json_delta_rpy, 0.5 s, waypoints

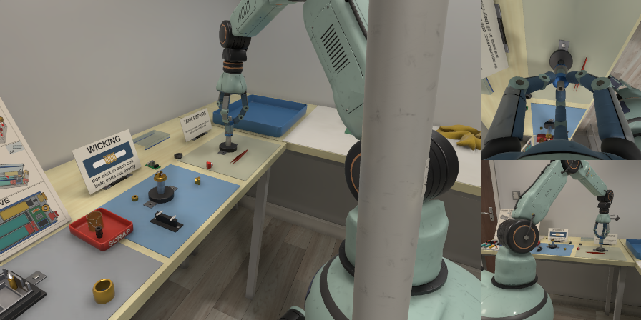R 504 -185 103, 0 1 -100, -100 7 0, 21, tips 0 -18 146, 16 9 146, -17 9 146. Base. Camera -126 475 407, 59 -68 -44, -73 -68 6

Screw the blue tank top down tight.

{"arm": {"position": {"x": -0.5, "y": -0.3, "z": 0.3}, "rotation": {"roll": -0.3, "pitch": 0.3, "yaw": -5.7}, "grip": 0.05, "thumb": {"thumb_x": 0.0, "thumb_y": 3.6, "thumb_z": -1.9}, "index": {"index_x": -3.7, "index_y": -2.2, "index_z": -2.0}, "middle": {"middle_x": 4.1, "middle_y": -3.2, "middle_z": -2.1}}, "base": {"forward": 0.2, "left": 0.2, "turn_left": 0.0}}
